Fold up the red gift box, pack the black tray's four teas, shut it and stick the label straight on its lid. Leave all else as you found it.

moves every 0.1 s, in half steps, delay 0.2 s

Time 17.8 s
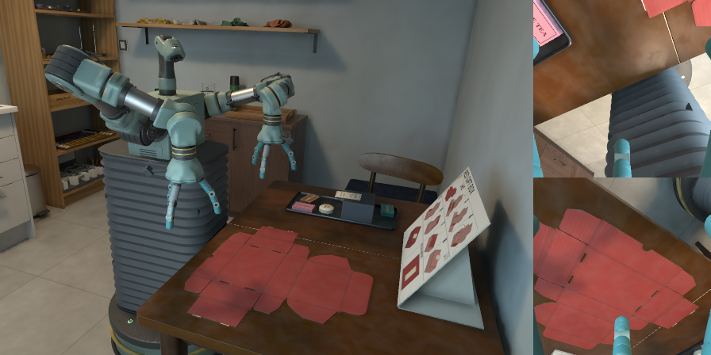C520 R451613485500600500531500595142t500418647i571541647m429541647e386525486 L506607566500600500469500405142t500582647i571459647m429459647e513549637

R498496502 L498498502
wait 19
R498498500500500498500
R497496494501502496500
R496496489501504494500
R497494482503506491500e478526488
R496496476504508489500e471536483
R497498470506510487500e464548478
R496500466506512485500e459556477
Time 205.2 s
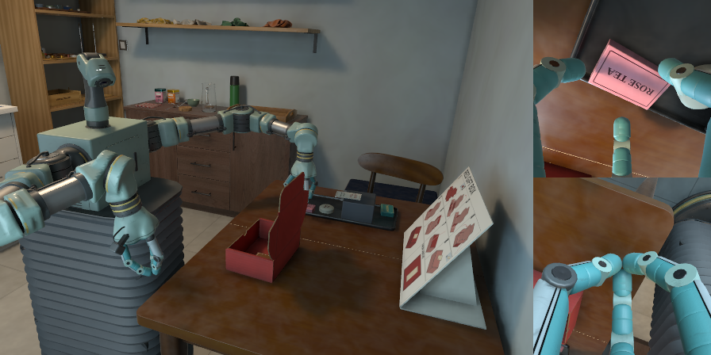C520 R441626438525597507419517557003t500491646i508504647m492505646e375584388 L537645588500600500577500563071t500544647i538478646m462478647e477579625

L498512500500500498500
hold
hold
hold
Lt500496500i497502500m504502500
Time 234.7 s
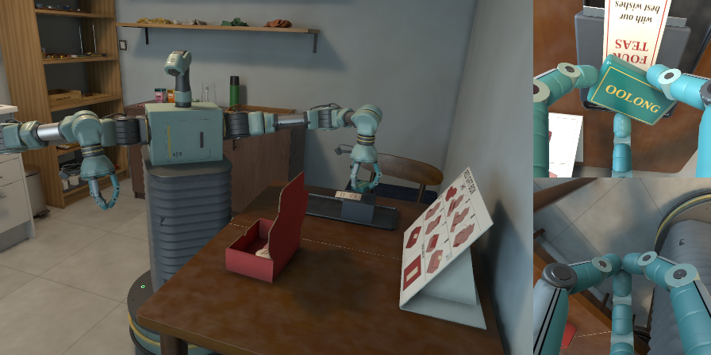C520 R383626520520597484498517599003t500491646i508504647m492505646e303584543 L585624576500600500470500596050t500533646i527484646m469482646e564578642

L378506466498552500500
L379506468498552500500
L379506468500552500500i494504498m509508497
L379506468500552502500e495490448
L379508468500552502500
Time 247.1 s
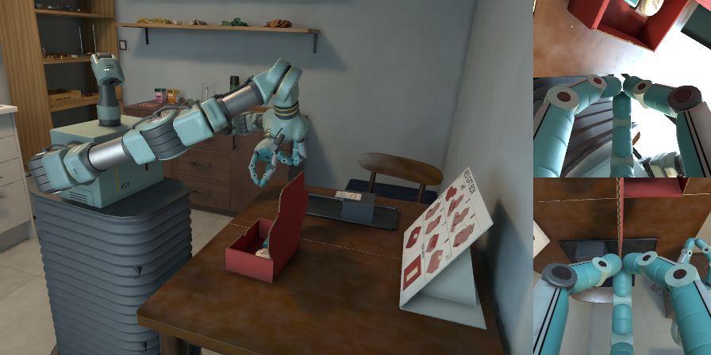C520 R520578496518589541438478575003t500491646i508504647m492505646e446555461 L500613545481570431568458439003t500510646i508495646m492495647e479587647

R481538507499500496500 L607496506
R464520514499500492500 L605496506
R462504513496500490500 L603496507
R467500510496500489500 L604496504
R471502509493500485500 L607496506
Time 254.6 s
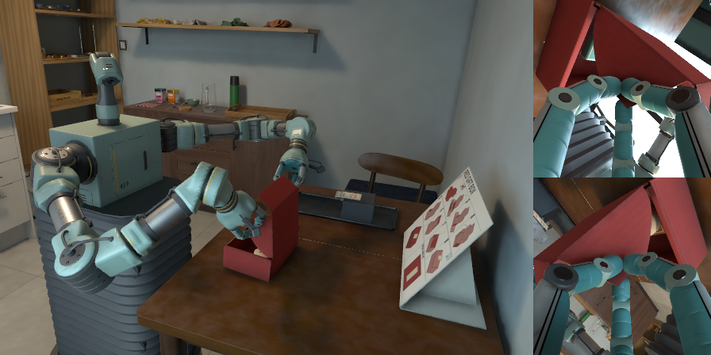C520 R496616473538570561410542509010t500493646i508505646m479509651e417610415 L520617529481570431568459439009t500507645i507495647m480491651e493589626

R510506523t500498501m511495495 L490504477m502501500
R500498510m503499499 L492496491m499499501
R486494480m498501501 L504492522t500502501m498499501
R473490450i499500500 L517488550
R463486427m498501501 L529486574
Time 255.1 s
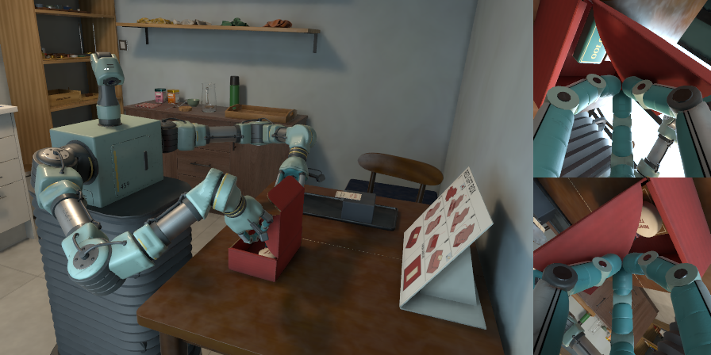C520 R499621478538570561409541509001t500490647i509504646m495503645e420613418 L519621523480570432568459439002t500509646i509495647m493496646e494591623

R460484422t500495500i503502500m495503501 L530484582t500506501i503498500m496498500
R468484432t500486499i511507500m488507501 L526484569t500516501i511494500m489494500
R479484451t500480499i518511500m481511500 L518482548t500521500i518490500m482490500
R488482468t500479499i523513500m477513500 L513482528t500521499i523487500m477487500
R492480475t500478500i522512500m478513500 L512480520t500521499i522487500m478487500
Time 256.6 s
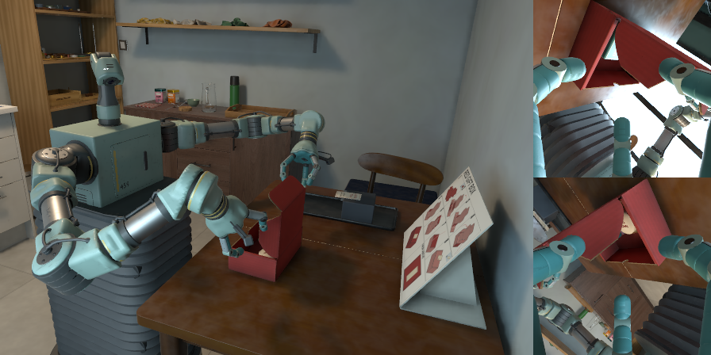C520 R491612457537570561409542508072t500456647i538522646m462522646e409606409 L529613543481570431567458438072t500544647i538478647m462478646e490586631

R505480505490490490500 L501478492500510486500
R508482513490488488500 L497482484499512484500
R511482516487488486500 L494482479499512482500
R511482518487488486500 L492482475497512480500
R511482518487488486500 L492482475497512480500
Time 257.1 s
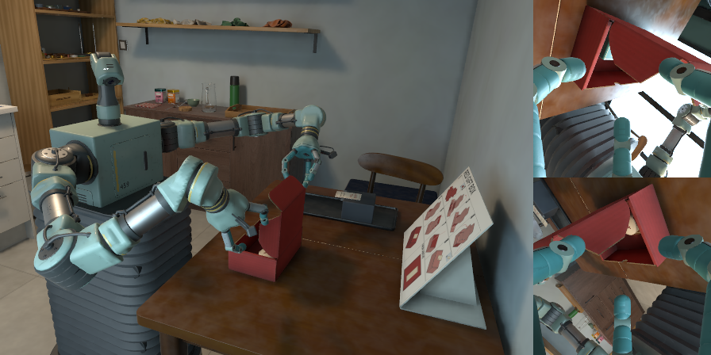C520 R492609456538571559411546502072t500456647i538522646m462522646e411603409 L531609543482571432561454435072t500544647i538478647m462478646e491584629

R512482520487486486500 L492482475497514480500
R512482520487486486500 L494482477499514480500
R511484518487488486500 L494482477499512482500
R508488513492492489500 L495488483500508486500
hold
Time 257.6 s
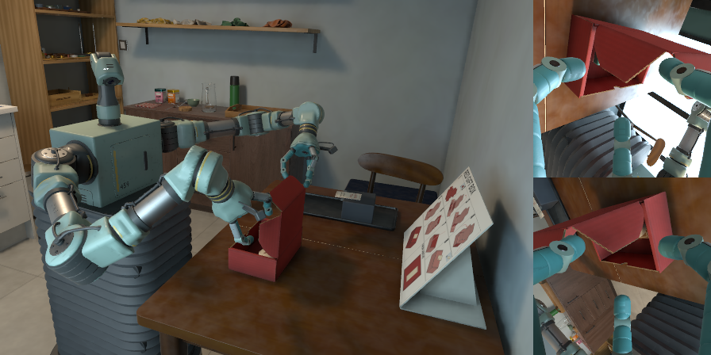C520 R495605460540572557417555488072t500456647i538522646m462522646e415602412 L530606538486572433547445431072t500544647i538478647m462478646e492583627

hold
L496496499
hold
hold
R510498523 L487500470
R522500547498498500500 L473504440e515496467
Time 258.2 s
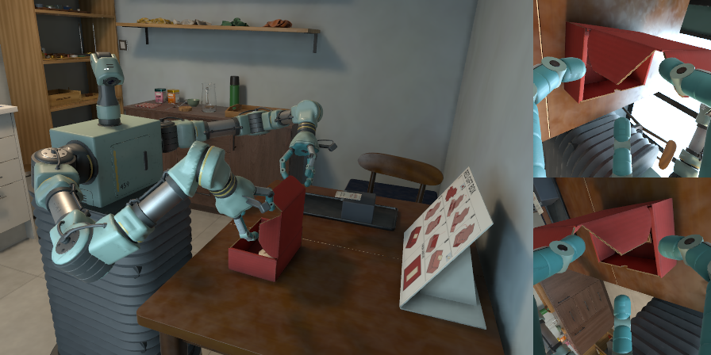C520 R497604461541572556420558483072t500456647i538522646m462522646e417602413 L530604536488573433541442430072t500544647i538478647m462478646e492582627

R532502570 L465514425
R535506575 L463520435498500500500
R526512567 L472516458
R509518555500498498500 L479510481
R483520545496496490500 L471508497497502492500
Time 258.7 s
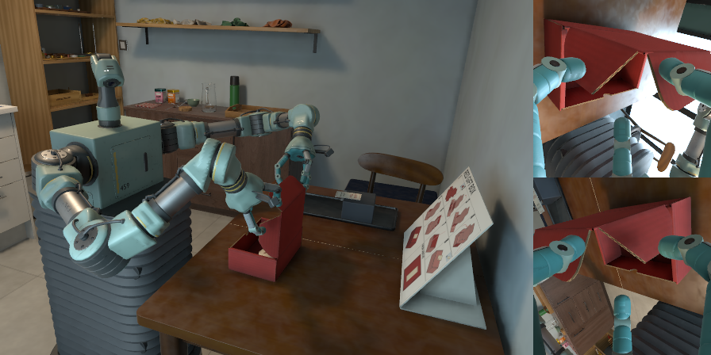C520 R502605471540573555420557482072t500456647i538522646m462522646e423602417 L525607526487573433541442430072t500544647i538478647m462478646e494582622

R462522539491494483500 L455512508495506485500
R449520533488490478500 L442516514494510477500
R447518532488490476500 L440518514492510475500
R461514533496500489500t500501500 L446512503494500489500t500499500
R476508539507512503500 L456506489497488505500
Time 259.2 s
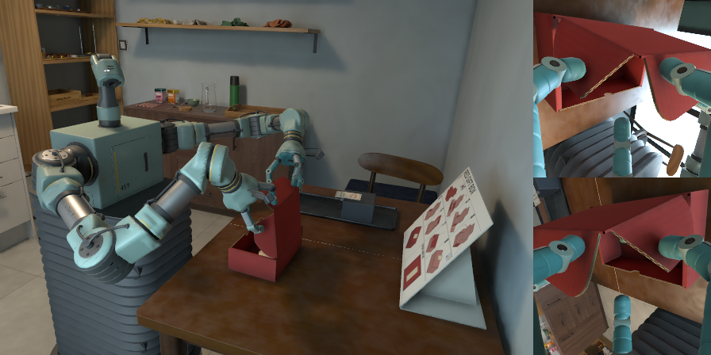C520 R498609480544572553426563477072t500455647i538522646m462522646e424607419 L518610526491572431535437430072t500545647i538478647m462478646e493585626

R489502544512518510500 L459502475500482514500
R496502547510516512500 L462502470501484516500
R496500537 L471500475
R494502525502504502500i498499500 L479502485501496504500i498501500
R479512518494496491500i497498500 L474514500498504488500t500499500
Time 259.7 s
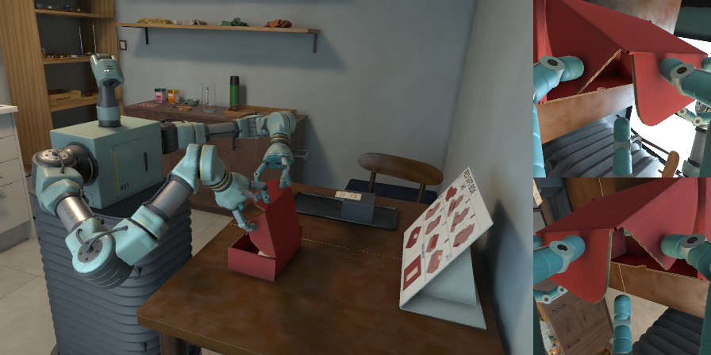C520 R495611487548571552424563484073t500456647i540523647m462522646e423610419 L510611523495570429541437434074t500544647i540477647m462478646e491587630

R463528519488488478500 L461528511494510475500i497501499
R450540519480484469500i496498500 L451542521492516465500i496501499
R448548517478482465500t500501500i495498500e464574500 L449548523491518461500
R452550514480484467500 L455550522492516463500
R459548511483488472500i495497500 L463544521493512469500i497502500
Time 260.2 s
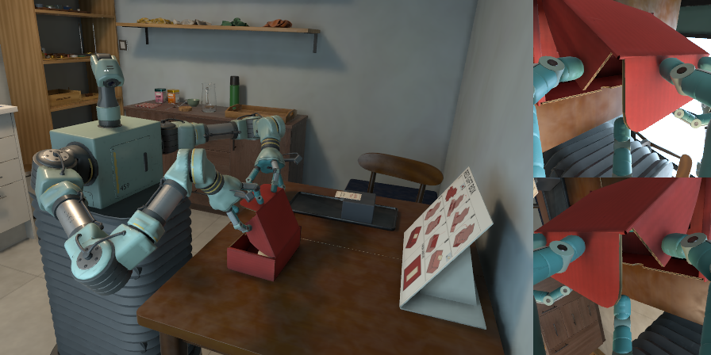C520 R491614491551569550430568478074t500456647i540523647m462522646e421613419 L505615524499569428533432435073t500544647i539477646m462478646e489589633

R471534507489492482500t500501500 L481508534494508479500
Ri495497499 L504466548498502490500t500498500
R492506501 L526440554499494504500
L537438550501486518500t500500499i500501500
L539454538501480530500t500501500i502499500
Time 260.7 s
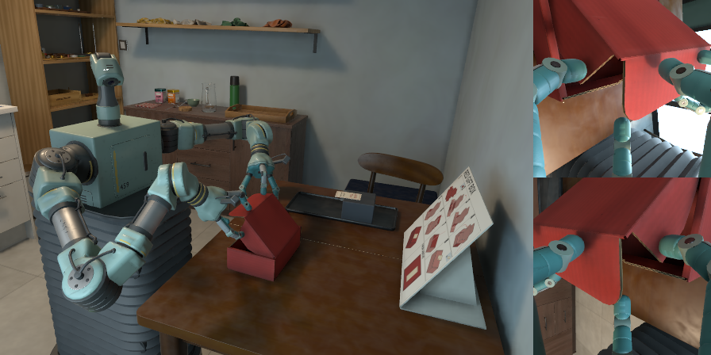C520 R484622493559565547444576466073t500455647i538522647m462522646e415624419 L500619531506565424514424436070t500543647i536479646m462478646e483591642

R498500500t500503499 L541466525500474536500
L540476518501472538500
Rt500504499 L539480514501472540500
L539482512501472540500
Rt500504500i498499500 L539484512501470540500
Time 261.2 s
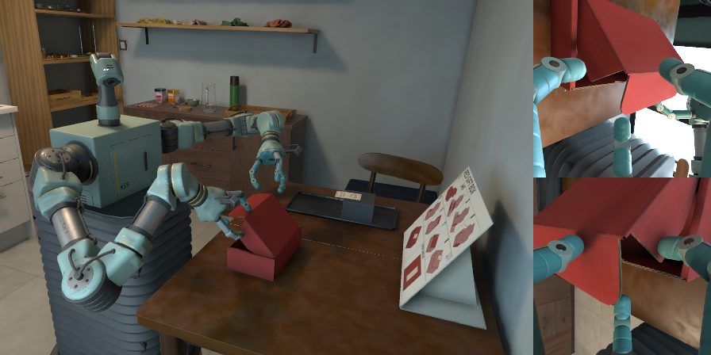C520 R484623493559565547444576466072t500455646i537522646m462522646e415625419 L508611537504566425538430440072t500544647i538478646m462478646e480588645

Rt500504500 L539484512501470540500
L540484509501470540500
Rt500504500 L545488502503472540500
Rt500504500 L551494489507476539500
L562510459512490536500
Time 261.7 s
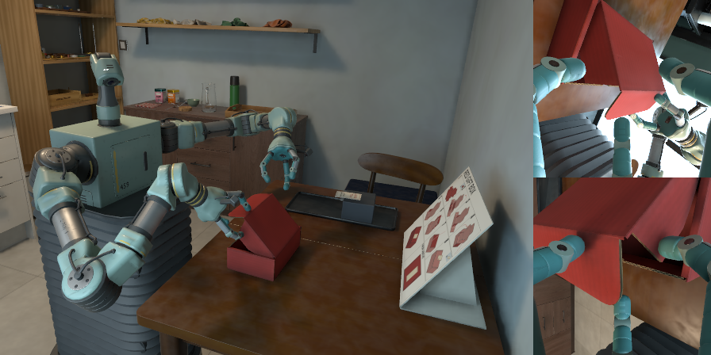C520 R484623493559565547444576465072t500455647i537522646m462522646e415625419 L516609540500567426564443449072t500544647i538478646m462478646e483588642

Rt500504500i498498500 L571526429518502533500
Ri499498500 L577542404521514529500
L575548392524520524500
L558552387522522521500
L539554386519520517500
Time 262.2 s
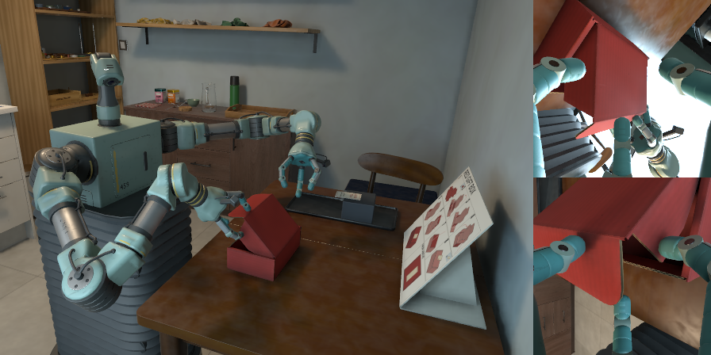C520 R484623493559565547444576466072t500456647i537522647m462522646e415625419 L529613530485573433579468448072t500544647i538478646m462478646e493586626

Rt500504499 L511556388515518514500
L488556393510516510500
L470556398508514509500
L461556401505512507500
Ri500498500 L457556404503510508500
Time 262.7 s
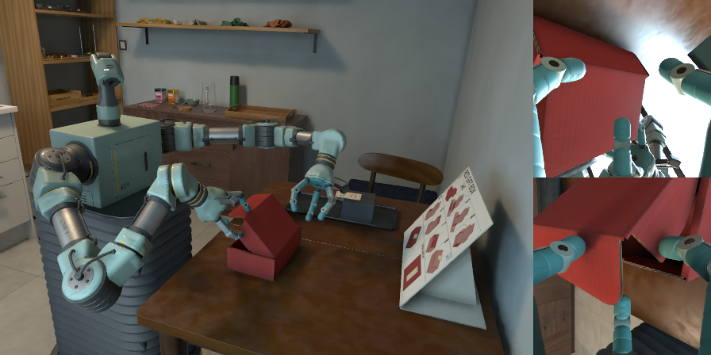C520 R484623493559565547444576466072t500456647i537522647m462522646e415625419 L534624508468577445573484434072t500544647i538478646m462478646e502585592

L456552408503510506500
L466538433
L479520461500504502500
hold
hold
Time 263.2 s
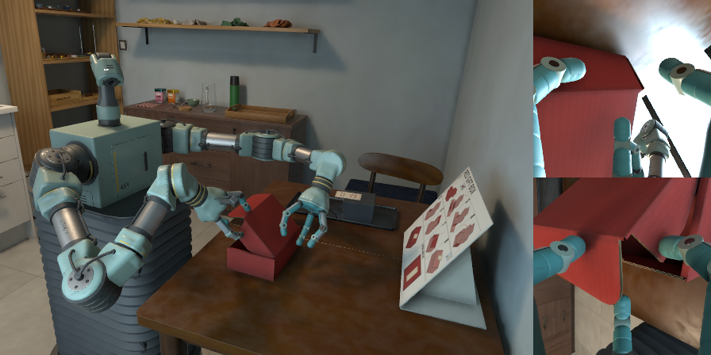C520 R484623493559565548444576466072t500456646i538522647m462522646e415625419 L526634491461577450569489429072t500544647i538478646m462478646e501590573

L496498503500500500500
hold
Rt500503500
L491500506
L483504509
L478508512
R498496502 L476510514
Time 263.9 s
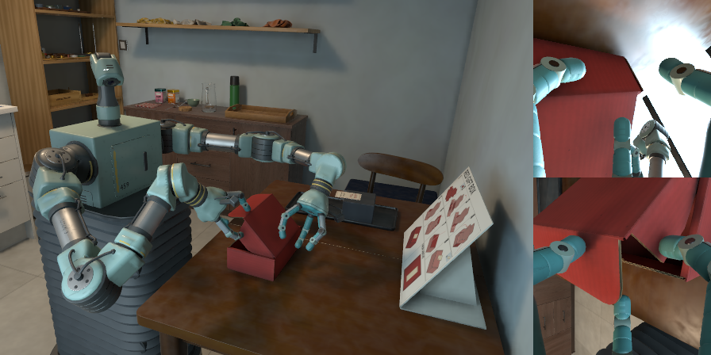C520 R484623493559565547444576466072t500456647i538522647m462522646e415625419 L526635490460577450569489429072t500544647i538478646m462478646e501591572

R488480500499506504500 L479506510
R478462502500512510500
R468456512501520520500
R464464525503526528500t500501500
R463474533502532534500t500498500i500501500
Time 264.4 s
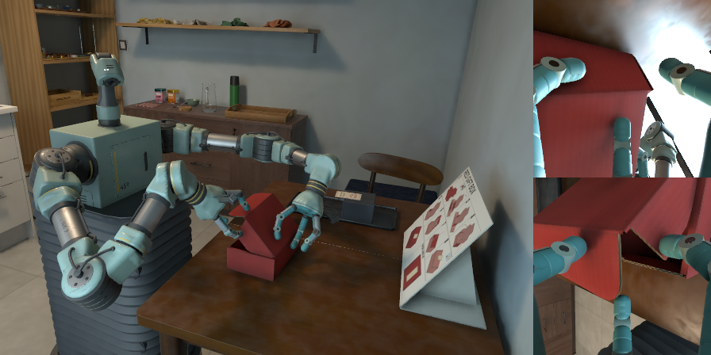C520 R483621493559566546442575467071t500458647i539521647m462522646e416622418 L523637492460577450569489429072t500544647i538478646m462479646e502593577

R466478536502536536500t500497500 Lm500497501
R466480536501536538500
R468482538502536538500
R476486547502534538500 L496500501502500498500m500496501
R489494557504530538500
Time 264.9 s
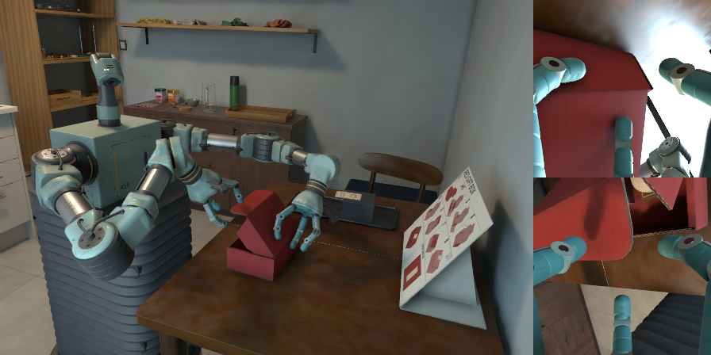C520 R476616498552577536423561482071t500457646i538521647m462522646e424601418 L522637492460577450569489429071t500544647i538478646m462480646e502593577

R512504567506520535500e560464563 Lm499495501
R528514570507510529500
R530514554505504519500 Lm500495500
hold
L496498501m501495500
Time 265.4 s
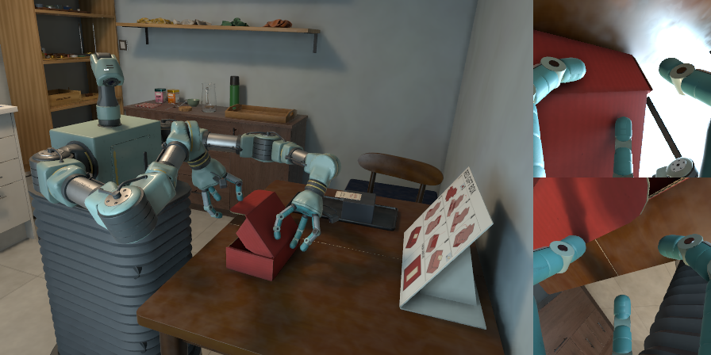C520 R475616509537588530408540498071t500456646i538521647m462522646e435587428 L522637492461577450569489429072t500544647i538478646m461479647e502593577

hold
hold
R506498497502502500500 Lm502495500
R510502496
R504522499501502496500 L492498501500502500500
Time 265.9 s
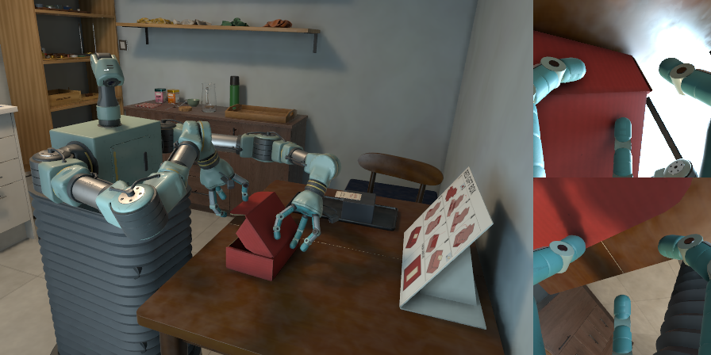C520 R477617512534589531407536500072t500456646i538521647m462522646e438588432 L522637492461577450569489429072t500544647i538478646m461479647e502593577

R494544503499502492500 L490500500
R492554503496500490500 L490500500500504500500m502494501
R498550500496500489500
R508544497494500489500 L492498501499504496500
R513542494494500489500 L492498501497506496500
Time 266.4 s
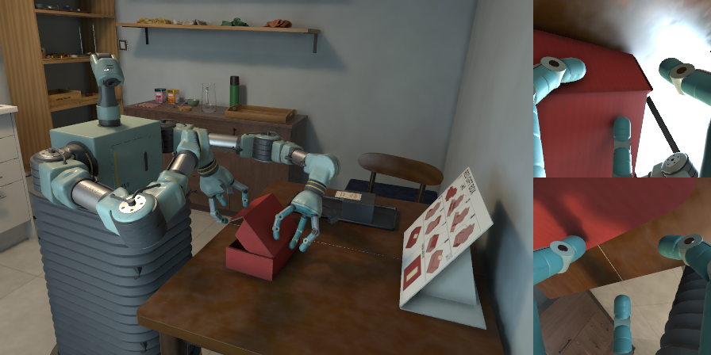C520 R478622512537588531408539501071t500456646i538521647m462522646e438593431 L522637492460577450569489428072t500544647i538478646m462478646e502593577

R513542494494500489500t500499501e494556503 L492498503495508493500m500494500
R511544494496500489500 L492498503495512493500m499494500
R507544495496500490500t500498501 L491498506492514489500
R506540497497502492500t500497501 L489496506492518487500m499494500
R502536500497502494500 L489496506489520486500m499494500
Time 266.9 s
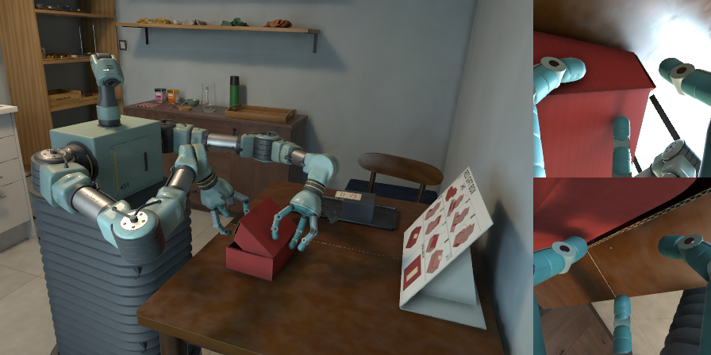C520 R480632511544585528412547498070t500458647i538521647m462522646e437602432 L521637492460577450565486426071t500544647i538478646m463478647e502593578

R498532500497502494500t500496500 L487496506489522486500
R492528503 L487498508487526484500m499494500
R489524504t500495500 L485500509487526484500m499494500
R490516504 L489510508490522488500
L493518505m499492500
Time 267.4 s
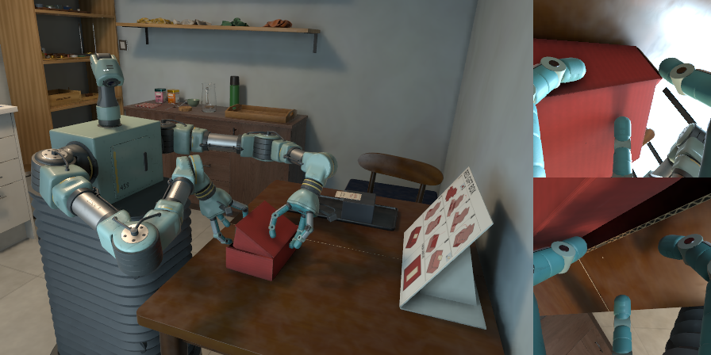C520 R480639511548584526414550498071t500457647i538521647m462522646e435610432 L519636493460577450553475419071t500544647i538478646m463479646e502593580

L494520503
Lm500489501
Lm500489501
Rt500495500 Lm501489502
Lm501488502
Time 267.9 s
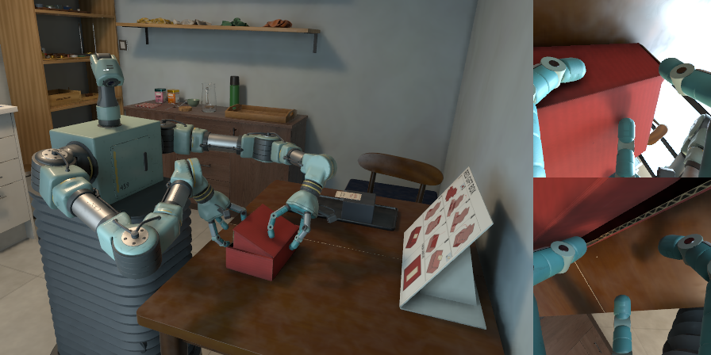C520 R479641512548584526413550498071t500457646i538521647m462522646e435612432 L519637493459576450546470416072t500544647i538478646m460482645e502594581

hold
R498490500 Lm502487502
R487474504500500502500t500494501 L494512501m502486502
R475454508501502508500 L494516501m503486502
R482432503503502520500 Lm503485502
R497418494505504532500e516412499 L496512501m504485501
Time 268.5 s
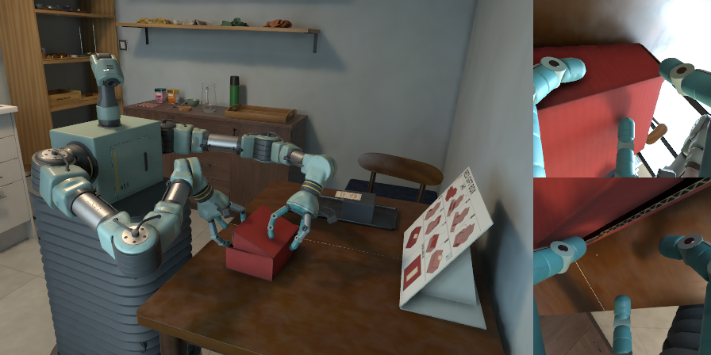C520 R478639512547584526413549498071t500457646i538521647m462522646e435611432 L519638493459576450546470416072t500544647i538478646m460482646e502594580

R522428484506502534500t500499500 Lm504485500
R537450479507502527500t500503500
R541486481505500517500t500504499 Lm506492499
R534516484 Lm506494499
R517538493501500504500 Lm507495499
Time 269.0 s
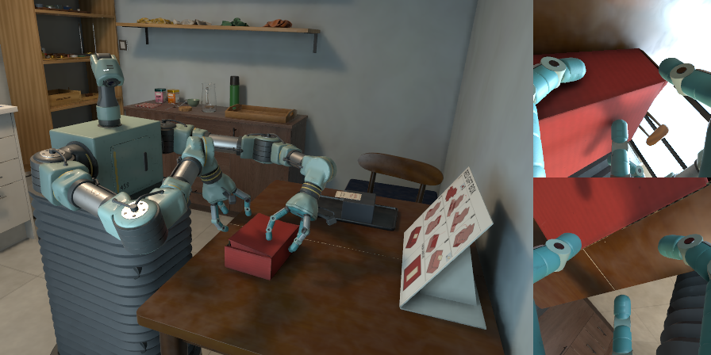C520 R480628510532591528406533501074t500453647i538521647m462522646e438597432 L519639493459576450546470416075t500544647i538478646m459473648e502595580

R504548497t500501500 L499500504m507496499
R494550501 L507482507m508498499
R490546504 L519460515
R492542503 L530440535m508499499
R492536503 L536426559m499506500
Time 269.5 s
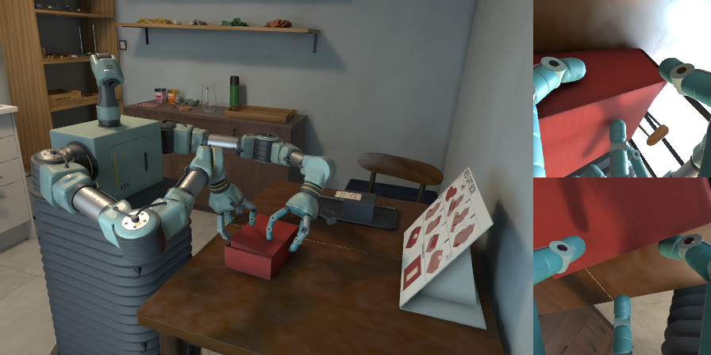C520 R483635509530591528405531501072t500456646i538521647m462522646e437602432 L519638494459577451546470416074t500544647i538478646m463471647e502595580

R494524501 L539424583500500498500m496507500
L541424596m495507500
L540426603
R498502500 L537432599
L527450573
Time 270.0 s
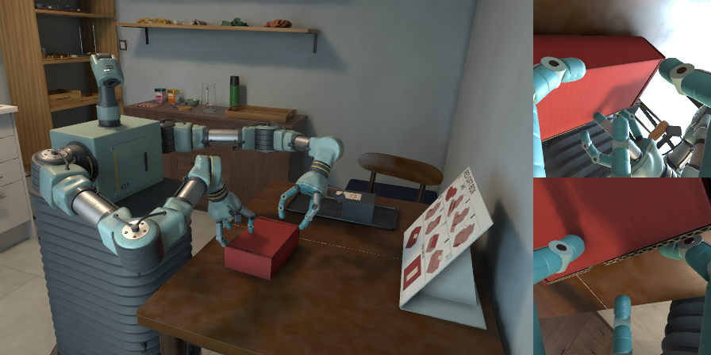C520 R482641509530591528405531501072t500455646i538521647m462522646e436608432 L527625507460577450545469416072t500544647i538478646m463477646e502587586

L513470542
Rt500502500
hold
hold
hold
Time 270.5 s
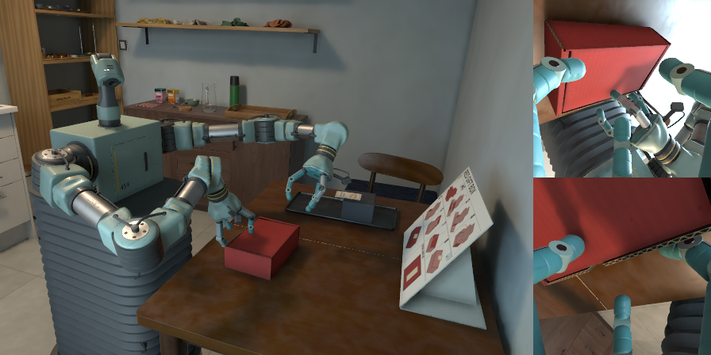C520 R482641509530591528405531501072t500455646i538521647m462522646e436608432 L532618518460577450545469416072t500544647i538478646m462478646e502581593

R496476503 L511490494501502484500t500492500i493504500m507504500
R495450505500502500500 L525484490501502469500t500488500i490506500m510506500
R493428507 L534476486501502457500t500488500i490506500m510506500
R494420499500504500500t500504500i496498500m503498500e510434498 L538474485500502453500t500488500i490506500m510506500
R500424464497512507500t500512500i489494500m510494500e495434481 L540474485500502451500t500498500i499501500m501501500
R506432420496522511500t500512500 L542474483501502449500t500495498i494503498m506503498
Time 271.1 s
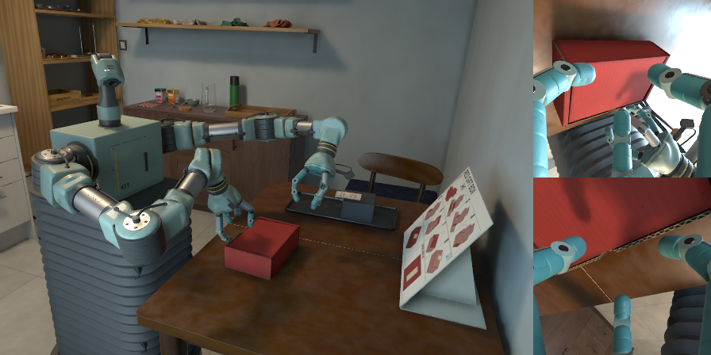C520 R482634510530591528405531502071t500457646i538521647m462522646e437603432 L536616517471582451539463416050t500533647i529483646m471483646e501578593

R513438384494530515500t500512500i489494500m510494500 L542474483501502449500t500496500i496502500m504502500
R514442370495532517500t500512500i489494500m510494500 L542474483501502449500i497502500m503502500
R515442365493534519500t500512500i489494500m510494500 L542474483502502451500i498501501m502501501
R515442365493534519500t500511500i490494500m510494500 L542474485500502451500t500498500i498501500m502501500
R515442365493534519500t500505500i495497500m506496500 L542476485500502451500t500495498i493504498m507504498
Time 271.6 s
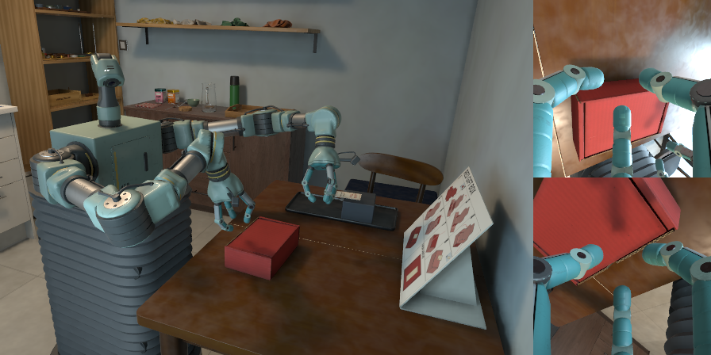C520 R483622493527594521404524516038t500474647i523513647m475514647e433589425 L546612513500588452524453415037t500525647i523487646m477487646e501574594

R515442363493534517500t500503500i496498500m504497500 L542476487499502449500t500501500i499501500m501500500
R515444363493536517500t500502499i497498499m502499499 L542476485501502449500
R517444363493536517500t500505498i493496497m506497497 L542476485501502449500t500503501
R517444365493536517500t500501499i498499499m502499499 L542476485502502451500e500494498
R517442365493534519500t500503499i495497498m505497498 L542476485500502451500
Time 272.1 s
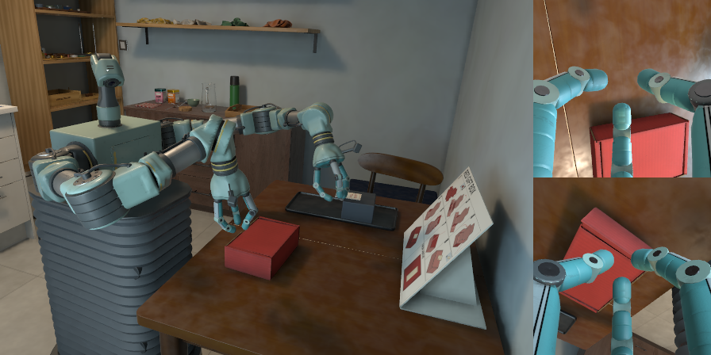C520 R487612466518598512408512537019t500483646i515509647m483509646e424576418 L555608510528583452506449414032t500525646i521488646m480488646e500573596

R515442365491534520500t500505498i493496496m507496497 L542478485500502451500
R515442365491534518500t500506497i492495495m508495496 L542478485500502451500
R515444365491534518500t500496502i505503503m497502503 L542480487502502451500
R514446372493534515500t500494503i508505504 L542478485501502449500
R510460405494524511500i508505504m494504504 L542478485501502449500
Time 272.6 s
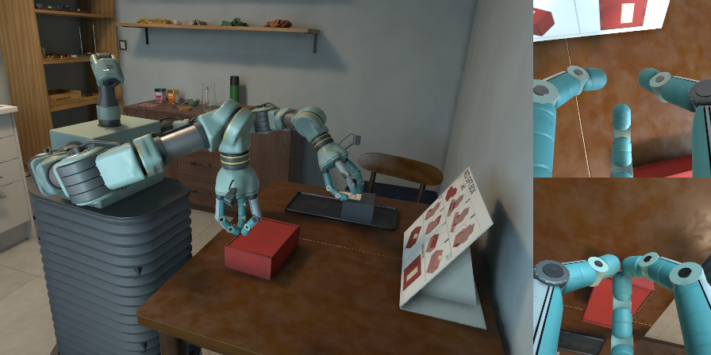C520 R490601439507600504418503557002t500490643i506503642m492504642e421565419 L565603507552570452488450414034t500525647i521488646m479487646e500572597

R503476447495514507500 L540478485500502451500
L529484489500502465500
hold
R498496500
hold
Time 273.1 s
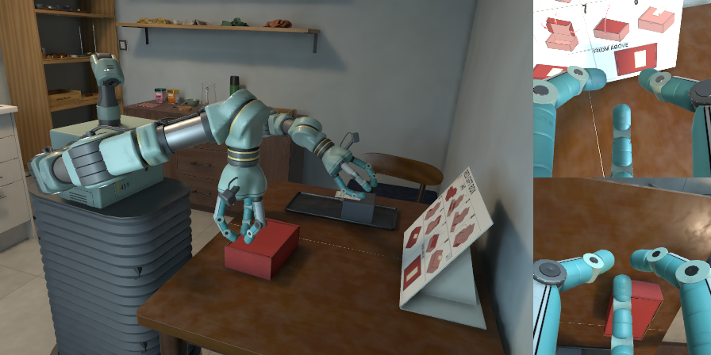C520 R492595424500600501426500567018t500483647i515509646m486508647e424559424 L573600505570553451473456414034t500525647i521488646m479487646e500575597

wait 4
R496498503 L498496502
hold
hold
L496498503
L496498503
hold
hold
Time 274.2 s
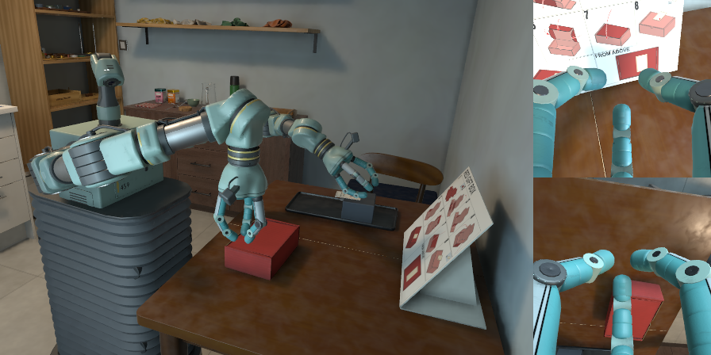C520 R492595424500600500426500568018t500483647i515509646m486508647e424559424 L574599504571550451471457414034t500525647i521488646m479487646e501576597

B499500501
B495503510
B486509526
B475515544
B467519558
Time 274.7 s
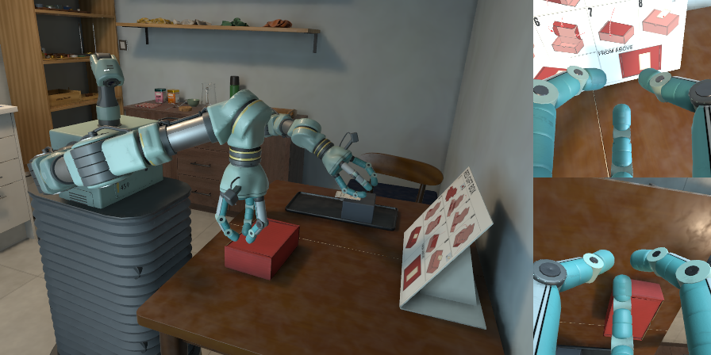C520 R493596426500600501425500566018t500483647i515509646m486508647e425559425 L574600508572551453473457414034t500525647i521488646m479487646e500576598

L494492513498500498500 B462521566
B462521567
B465519562
B471516552
B480511536
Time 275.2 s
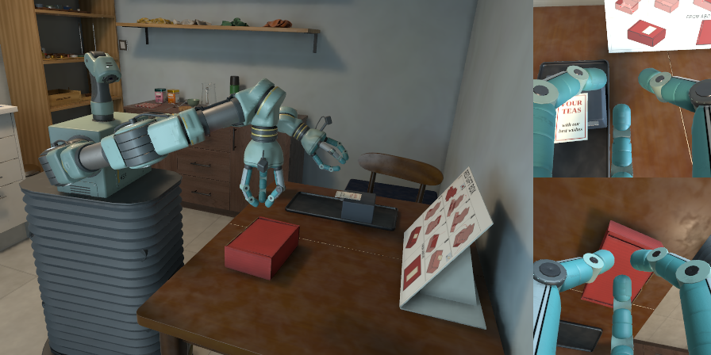C520 R501595471500600500413500549018t500483647i515509646m486508647e435558451 L563599568581550468492456410034t500525647i521488646m479487646e474576636

B491505517
hold
hold
hold
hold
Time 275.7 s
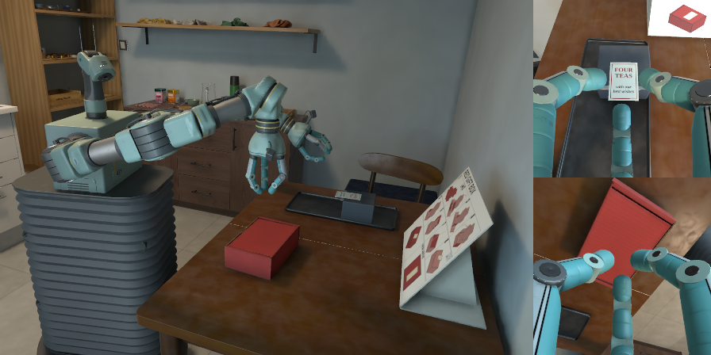C520 R503596487500600500409500541018t500483647i515509646m486508647e439559466 L556599588583550475499457410034t500525647i521488646m479487646e458576653

hold
hold
hold
L500498498
hold
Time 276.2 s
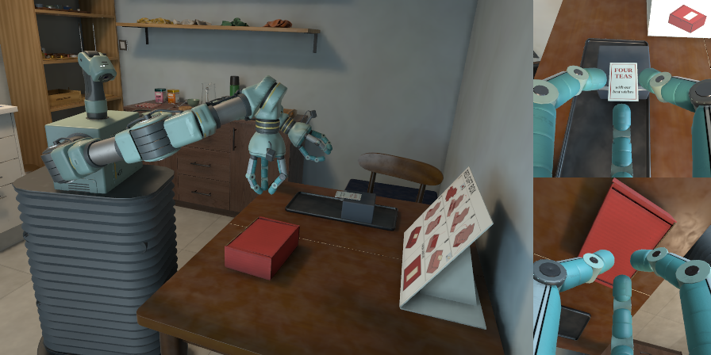C520 R503595487500600500409500541018t500483647i515509646m486508647e439558466 L556599589583550476499457410034t500525647i521488646m479487646e458576654

hold
hold
R496500501 L496500501
R496512501e505518507 L498512500e503518493
R498528500e506534509 L498528500e503534493
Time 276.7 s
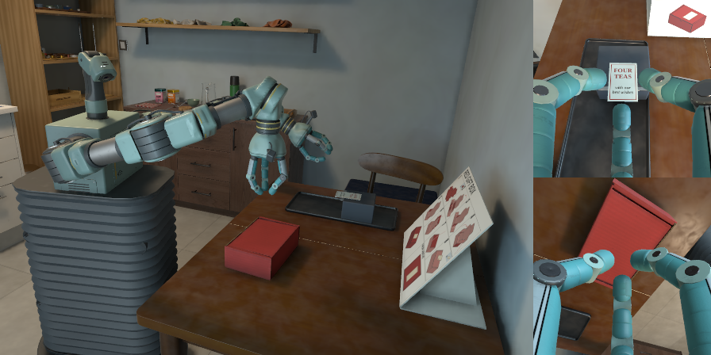C520 R503595487500600500409500541018t500483647i515509646m486508647e439559466 L556599589583550476499457410034t500525647i521488646m479487646e458576653

R498548500e505554507 L498548500e503552493
R498564498e507566505 L498562498e503564495
R496568501e507572503 L498568498e503570495
R496566499e505570503 L498566498e503570495
R496562501e505568505 L498562500e503568495
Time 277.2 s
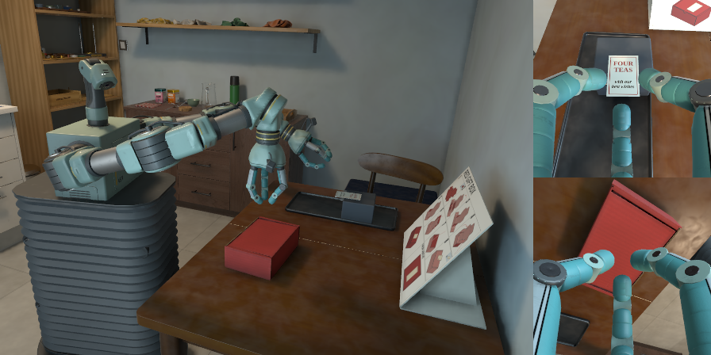C520 R503603487500600500409500541018t500483647i515509646m486508647e439565466 L556607589583550476499457410034t500525647i521488646m479487646e458582653

R498558500e505564507 L496556501e503564495
R498554500e505562507 L496554501e503562495
R498552500e506558509 L498550500e503558495
R496544501e506554511 L498544500e503554493
R496532501e504542513 L498530500e503542493
